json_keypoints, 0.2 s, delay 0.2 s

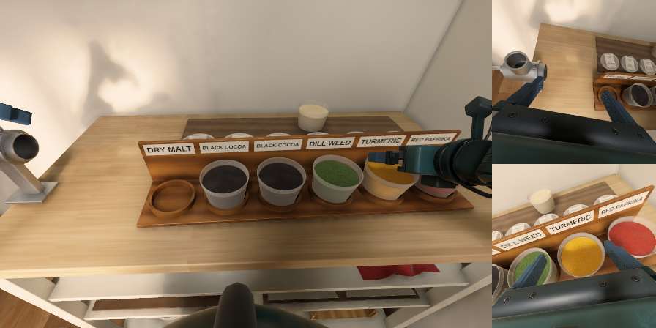R 452 -350 955, 79 -9 -61, -11 -99 0, 110. L 418 381 1090, 70 -10 -71, -14 -99 0, 110. Base. Head -2 41. Camera 113 -3 1246, 75 -3 -66, -4 -100 0
{"right": {"points": [357.5, -339.8, 1027.8, 459.2, -285.7, 954.7, 445.3, -414.9, 955.1]}, "left": {"points": [334.7, 393.5, 1175.7, 409.2, 317.1, 1090.6, 427.5, 445.8, 1090.4]}, "base": [0.0, 0.0, 0.000], "head": [-0.036, 0.719]}

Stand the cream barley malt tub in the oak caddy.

{"right": {"points": [445.9, -322.5, 1062.3, 541.9, -259.2, 988.8, 539.8, -389.2, 989.2]}, "left": {"points": [334.8, 393.5, 1175.7, 409.3, 317.1, 1090.6, 427.6, 445.8, 1090.3]}}
